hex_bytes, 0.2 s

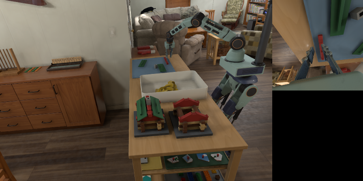R 310 661 1925, 0 94 35, -99 6 -14, 32. Base. Camera 764, -4 49 87, 100 9 0

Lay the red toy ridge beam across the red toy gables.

66B83C9678067CB8DBC42800800800
